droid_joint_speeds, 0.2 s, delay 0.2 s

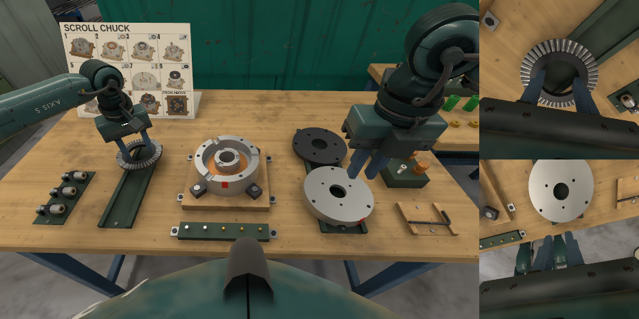R joints 102 56 -89 125 -78 96 -110, 359 -205 1040, -1 -1 -100, -2 -100 1, 20. L joints 76 49 -79 85 -99 89 -110, 522 291 915, 1 -1 -100, -57 82 -1, 46. Torso joints 403. Base. Head 2 47. Camera 110 3 1331, 68 2 -73, 3 -100 0

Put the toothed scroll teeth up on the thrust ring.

[0.00, 0.00, 0.00, 0.00, 0.00, 0.00, 0.00, 0.81, 0.20, -0.37, 0.07, 0.21, 0.11, 0.27, 0.57, 0.37, 0.000, 0.000, 0.000, 0.00, 0.00, 0.00]
